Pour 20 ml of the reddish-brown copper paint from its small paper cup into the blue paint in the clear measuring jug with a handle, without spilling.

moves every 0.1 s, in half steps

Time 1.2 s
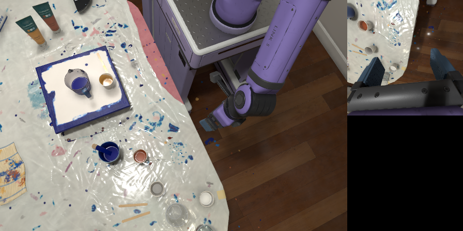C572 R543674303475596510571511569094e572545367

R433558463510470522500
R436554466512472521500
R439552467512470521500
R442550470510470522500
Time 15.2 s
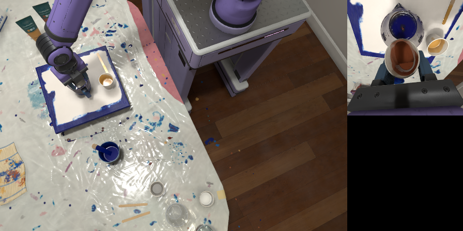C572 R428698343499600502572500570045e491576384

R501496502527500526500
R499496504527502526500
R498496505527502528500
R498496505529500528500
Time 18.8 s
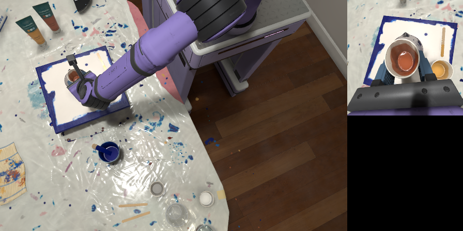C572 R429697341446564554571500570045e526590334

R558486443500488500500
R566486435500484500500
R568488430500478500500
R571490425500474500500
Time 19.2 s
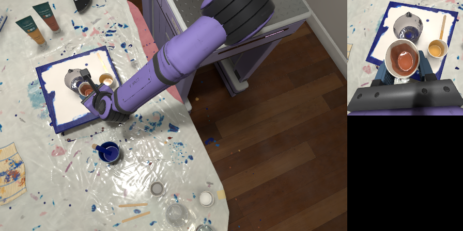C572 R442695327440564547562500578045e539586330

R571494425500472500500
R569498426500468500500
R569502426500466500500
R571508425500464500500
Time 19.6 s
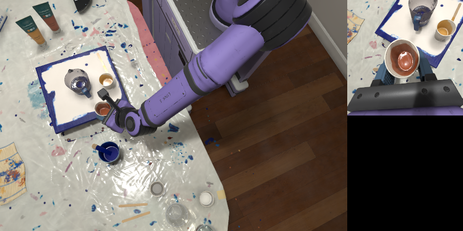C572 R457695310431564532542500591045e553584327

R569516426500464500500
R569524426500464500500
R564534430498466501500
R561546435498468501500
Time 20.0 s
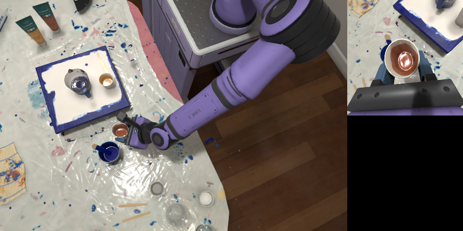C572 R471700294425564513517500598045e568588322

R558564443500470500500
R547574453500474500500
R538586463498480501500
R526592473498484501500
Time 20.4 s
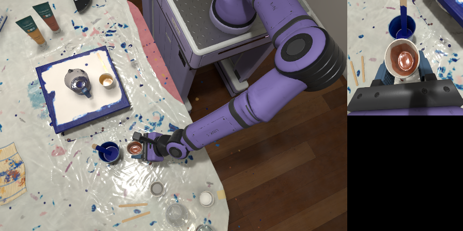C572 R481717282423564499498500600045e581605314

R516588486500490500500
R510582492500494500500
R504568499
R504556499
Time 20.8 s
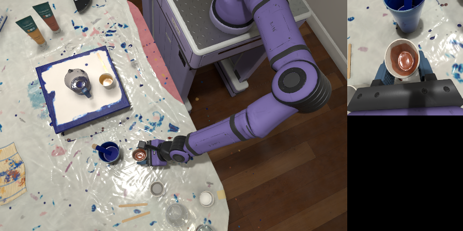C572 R484735280424564495493500600045e587625309

R503538501
R503528501
R501518502
R501510502
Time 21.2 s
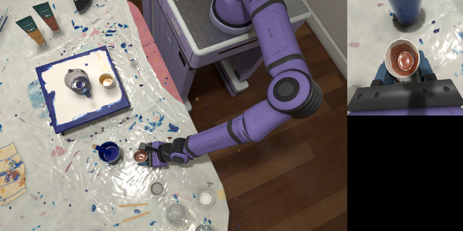C572 R484742279424564495493500600045e588632308

R501504502
hold
R501498502
hold
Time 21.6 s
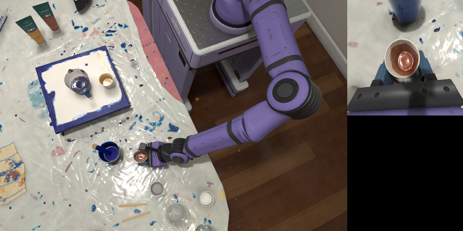C572 R484743279424564495493500600045e588633308

R501498502500500500533
hold
hold
hold
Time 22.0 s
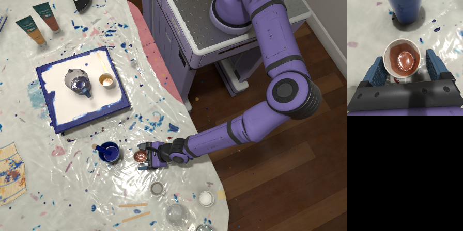C572 R484743279424564495493500600078e588633308

hold
hold
hold
hold
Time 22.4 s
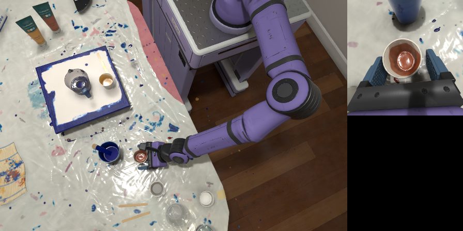C572 R484743279424564495493500600078e588633308

R501496502
hold
hold
hold
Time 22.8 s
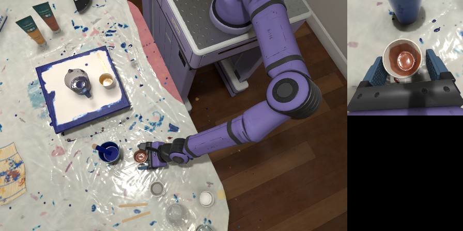C572 R484743279424564495493500600078e588633308

R511488502
R523474504
R536458504
R543446506
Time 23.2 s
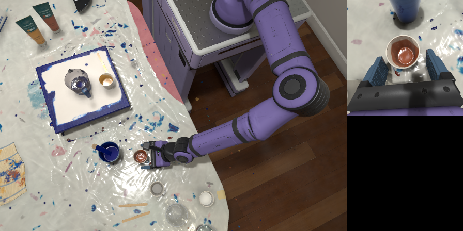C572 R488738280424564495493500600078e591628309

R549434506
R550424507
R545424507
R536432506
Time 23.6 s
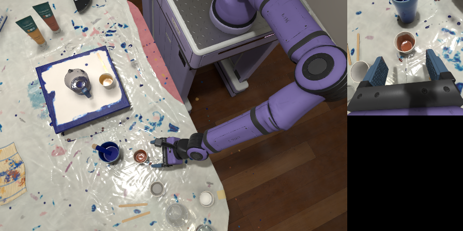C572 R498723280424564494493500600078e597611314

R527448503
R518462502
R508480504
R501492504
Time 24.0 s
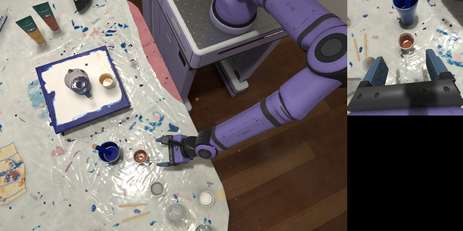C572 R503715281424564495493500600078e598602318

hold
hold
hold
R501498502
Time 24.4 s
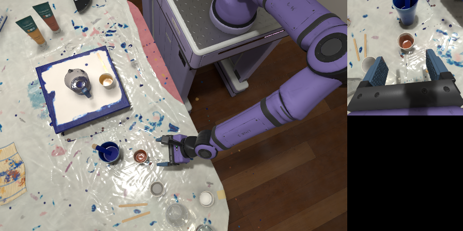C572 R503715281424564495493500600078e598602318

hold
hold
hold
hold
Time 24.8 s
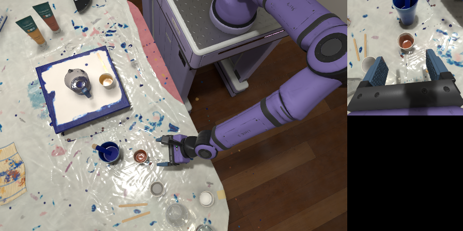C572 R503715281424564495493500600078e598602318

hold
hold
hold
hold
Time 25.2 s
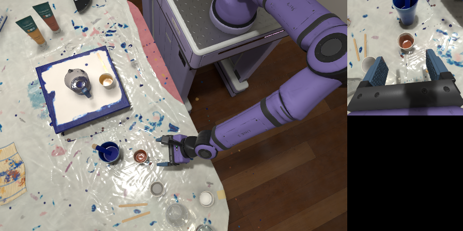C572 R503715281424564495493500600078e598602318

hold
hold
hold
hold
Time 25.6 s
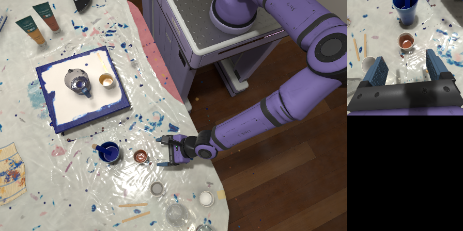C572 R503715281424564495493500600078e598602318

done
